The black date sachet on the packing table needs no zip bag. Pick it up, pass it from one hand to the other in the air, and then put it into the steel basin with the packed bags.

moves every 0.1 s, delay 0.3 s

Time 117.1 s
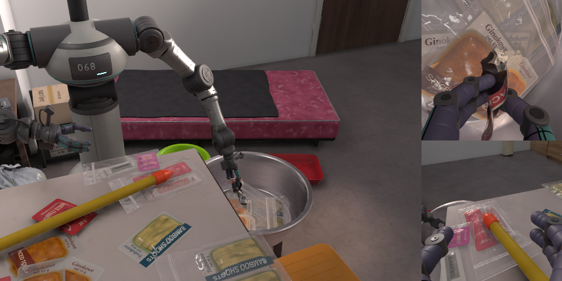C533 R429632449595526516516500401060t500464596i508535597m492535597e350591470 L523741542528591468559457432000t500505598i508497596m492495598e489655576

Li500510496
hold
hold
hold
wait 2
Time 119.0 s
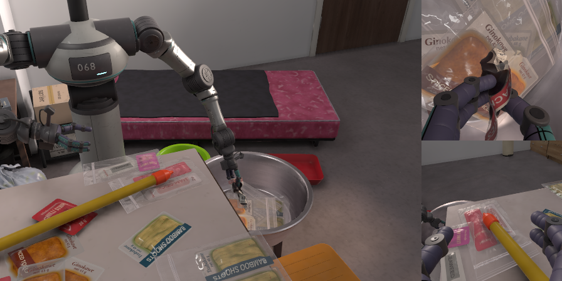C533 R429632449595526516516500401060t500464596i508535597m492535597e350591470 L523741542528591468559457432000t500506598i508498596m492496598e489655576

hold
Lt500484491i500509497m500511495
Lt500493495i500500499m500503497
Lt500508497i500487501m500489499
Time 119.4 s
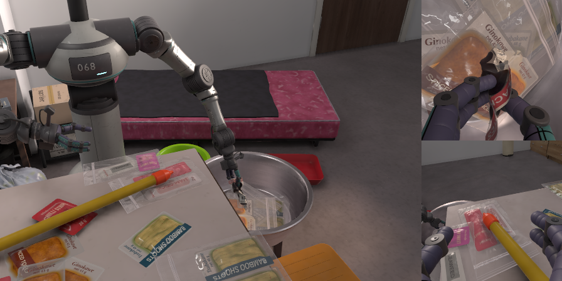C533 R429632449595526516516500401060t500464596i508535597m492535597e350591470 L523741542528591468559457432000t500506599i508498596m492496598e489655576

Lt500516497i500480501m500482499
Lt500518498i500479501m500480499
Lt500513500i500487501m500487500
Lt500505500m500494500
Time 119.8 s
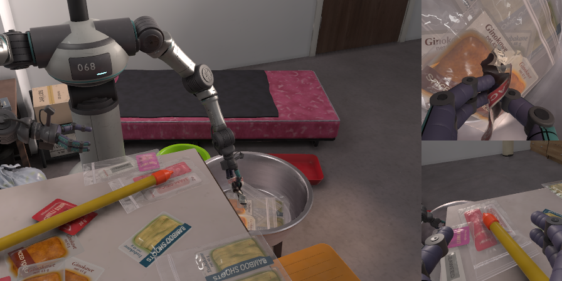C533 R429632449595526516516500401060t500464596i508535597m492535597e350591470 L523741542528591468559457432003t500508597i508494596m492493597e489655576

Li500499500m500499500
L499497501t500502500i500498500m500498500
L496487503t500506500i500494500m500494500
L494475506t500509500i500491500m500491500
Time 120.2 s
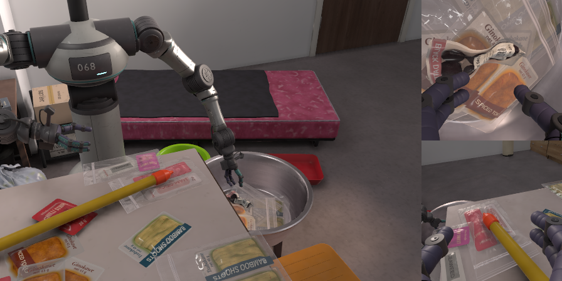C533 R429632449595526516516500401060t500464596i508535597m492535597e350591470 L523741542528590468559457432034t500523596i508477597m492477597e489655576

L493463509t500511500i500489500m500489500
L492455511
L491452511
L490455509
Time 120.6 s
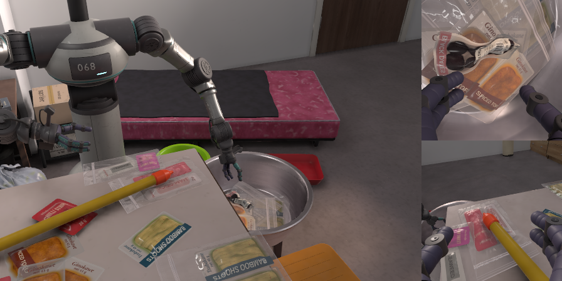C533 R429632449595526516516500401060t500464596i508535597m492535597e350591470 L521733543528591468559458432046t500529596i508472597m492472597e487652583

L491462508t500501500
L493471507m500499500
L495480505
L497487503
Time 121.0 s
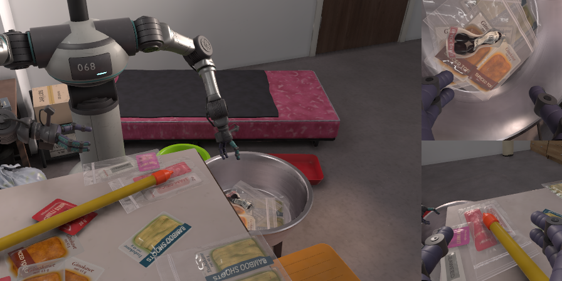C533 R429632449595526516516500401060t500464596i508535597m492535597e350591470 L517713548528591468559457432058t500535596i508465597m492465597e488639598

hold
hold
L500500500
hold
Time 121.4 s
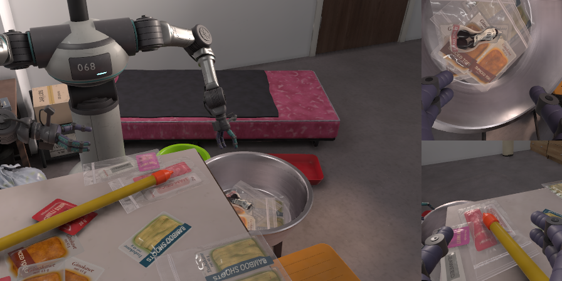C533 R429632449595526516516500401060t500464596i508535597m492535597e350591470 L515706550528590468559457432059t500536596i508465597m492465597e487631603

hold
hold
hold
hold
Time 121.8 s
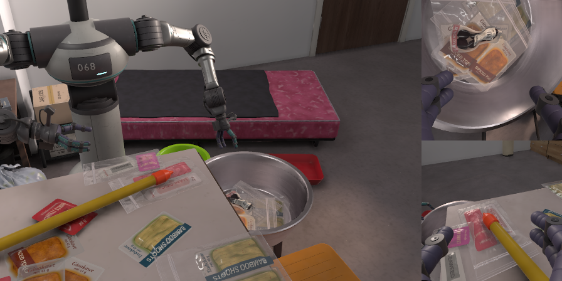C533 R429632449595526516516500401060t500464596i508535597m492535597e350591470 L515706550528590468559457432059t500536596i508465597m492465597e487631603

hold
hold
hold
hold
